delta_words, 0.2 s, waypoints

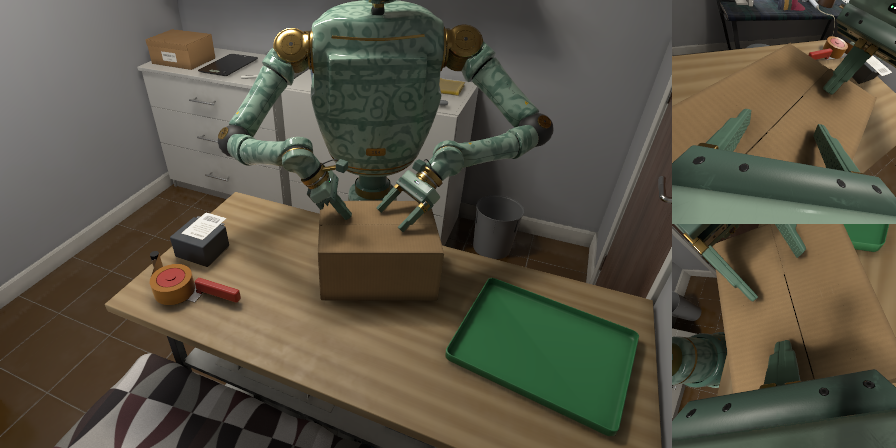R 10 739 1041, 56 83 -5, -8 0 -100, 0. L 129 739 1024, -70 59 -39, -49 0 87, 88. Base. Camera 919, -1 60 80, 100 2 0

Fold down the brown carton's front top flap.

R left 8 up 9 tipleft 1 L left 1 down 4 near 1 tipaway 1 B500500500
